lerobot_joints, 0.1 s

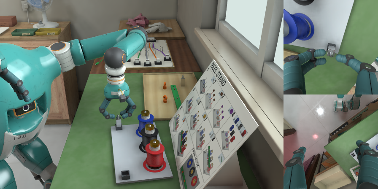R joints 163 85 -84 111 132 -110 -23, 379 -223 280, 0 0 -100, 0 100 0, 126, tips 0 -75 146, 12 74 147, -12 74 147. L joints 119 77 -69 125 -77 91 -54, 428 176 55, 0 0 -100, -64 -77 0, 22, tips 0 20 130, 12 -20 130, -12 -18 130. Torso joints 294. Base. Camera 1009 -551 628, -49 74 -46, 84 54 -2
{"right_j1.pos": 163.1, "right_j2.pos": 85.5, "right_j3.pos": -83.6, "right_j4.pos": 111.4, "right_j5.pos": 131.7, "right_j6.pos": -110.4, "right_j7.pos": -22.7, "right_grip.pos": 100, "right_thumb_x.pos": 0.0, "right_thumb_y.pos": -74.9, "right_thumb_z.pos": 145.6, "right_index_x.pos": 11.5, "right_index_y.pos": 73.6, "right_index_z.pos": 146.7, "right_middle_x.pos": -11.5, "right_middle_y.pos": 73.6, "right_middle_z.pos": 146.7, "left_j1.pos": 119.3, "left_j2.pos": 77.4, "left_j3.pos": -69.4, "left_j4.pos": 125.4, "left_j5.pos": -76.5, "left_j6.pos": 91.5, "left_j7.pos": -53.8, "left_grip.pos": 17, "left_thumb_x.pos": 0.0, "left_thumb_y.pos": 20.3, "left_thumb_z.pos": 129.5, "left_index_x.pos": 11.5, "left_index_y.pos": -19.5, "left_index_z.pos": 130.5, "left_middle_x.pos": -11.5, "left_middle_y.pos": -17.8, "left_middle_z.pos": 130.4, "t1.pos": 293.6, "forward.pos": 0.0, "left.pos": 0.0, "turn_left.pos": 0.0}

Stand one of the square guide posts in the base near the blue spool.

{"right_j1.pos": 163.1, "right_j2.pos": 85.5, "right_j3.pos": -83.6, "right_j4.pos": 111.4, "right_j5.pos": 131.7, "right_j6.pos": -110.4, "right_j7.pos": -22.8, "right_grip.pos": 100, "right_thumb_x.pos": 0.0, "right_thumb_y.pos": -74.9, "right_thumb_z.pos": 145.6, "right_index_x.pos": 11.5, "right_index_y.pos": 73.6, "right_index_z.pos": 146.8, "right_middle_x.pos": -11.5, "right_middle_y.pos": 73.6, "right_middle_z.pos": 146.8, "left_j1.pos": 119.4, "left_j2.pos": 77.3, "left_j3.pos": -69.2, "left_j4.pos": 125.3, "left_j5.pos": -76.3, "left_j6.pos": 91.7, "left_j7.pos": -54.3, "left_grip.pos": 17, "left_thumb_x.pos": 0.0, "left_thumb_y.pos": 20.7, "left_thumb_z.pos": 129.8, "left_index_x.pos": 11.5, "left_index_y.pos": -19.7, "left_index_z.pos": 130.6, "left_middle_x.pos": -11.5, "left_middle_y.pos": -18.8, "left_middle_z.pos": 130.4, "t1.pos": 293.6, "forward.pos": 0.0, "left.pos": 0.0, "turn_left.pos": 0.0}
